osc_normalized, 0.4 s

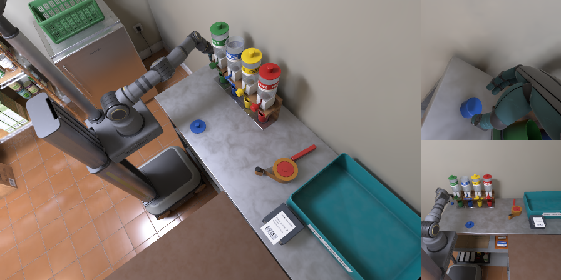R 674 118 58, 0 0 -100, 91 -41 0, 48, tips 13 9 104, 17 69 105, 4 70 105. Base. Camera 131 -777 1082, 18 42 -89, 81 -58 -12

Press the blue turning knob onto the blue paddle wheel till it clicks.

[-0.003, 0.005, -0.187, 0.011, 0.000, -0.013, 0.08, 0.000, 0.039, 0.000, 0.000, -0.032, 0.002, 0.000, -0.032, 0.000, 0.000, 0.000, 0.000]
